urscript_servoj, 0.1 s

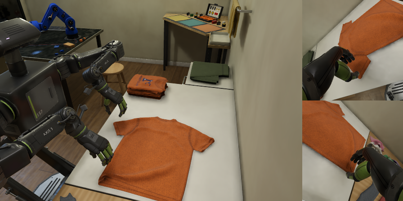R joints 102 45 -102 133 58 -80 90, 407 -120 94, -3 0 -100, 100 5 -3, 40, tips 15 19 125, 21 75 126, 4 75 125, -13 75 121, -28 77 109. L joints 99 49 -94 143 63 -92 98, 358 146 107, -6 0 -100, -100 -8 6, 41, tips 15 -19 124, 21 -75 125, 4 -75 125, -13 -75 122, -28 -77 109. Torso joints 327. Base. Camera 771 -657 776, -22 80 -56, 97 26 -2
servoj([1.7838, 0.7861, -1.7730, 2.3294, 1.0200, -1.3995, 1.5761]) # right
rq_move(148) # right
set_thumb([0.015, 0.019, 0.125]) # right
set_index([0.021, 0.075, 0.126]) # right
set_middle([0.004, 0.075, 0.125]) # right
set_ring([-0.013, 0.075, 0.121]) # right
set_little([-0.028, 0.077, 0.109]) # right
servoj([1.7357, 0.8566, -1.6334, 2.4935, 1.1002, -1.6101, 1.7150]) # left
rq_move(147) # left
set_thumb([0.015, -0.019, 0.124]) # left
set_index([0.021, -0.075, 0.125]) # left
set_middle([0.004, -0.075, 0.125]) # left
set_ring([-0.013, -0.075, 0.122]) # left
set_little([-0.028, -0.077, 0.109]) # left
set_torso([0.327])
set_base([0.000, 0.000, 0.0000])

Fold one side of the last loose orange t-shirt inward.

servoj([1.7487, 0.7982, -1.7964, 2.3206, 0.9586, -1.3940, 1.5935]) # right
rq_move(156) # right
set_thumb([0.015, 0.021, 0.125]) # right
set_index([0.021, 0.073, 0.126]) # right
set_middle([0.004, 0.074, 0.125]) # right
set_ring([-0.013, 0.073, 0.121]) # right
set_little([-0.028, 0.075, 0.109]) # right
servoj([1.6960, 0.8019, -1.6678, 2.4953, 1.0413, -1.6912, 1.8676]) # left
rq_move(158) # left
set_thumb([0.015, -0.022, 0.124]) # left
set_ring([-0.013, -0.074, 0.122]) # left
set_little([-0.028, -0.076, 0.109]) # left
set_base([0.000, 0.000, 0.0002])
